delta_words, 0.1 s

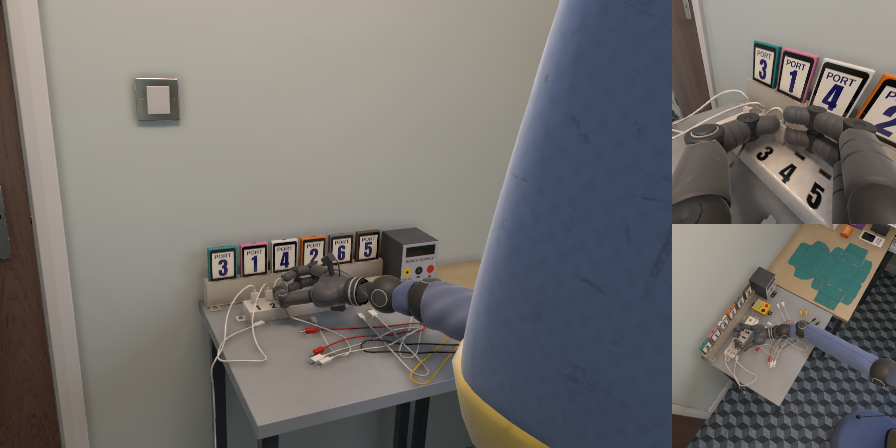R -99 539 1183, -84 18 51, 50 -12 86, 3, tips 0 -16 160, 15 8 159, -15 11 158. Base. Camera 602, 1 31 95, 100 -4 0

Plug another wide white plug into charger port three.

R down 2 tipaway 0 close 3t500510493i500496497m500493497 B500500500
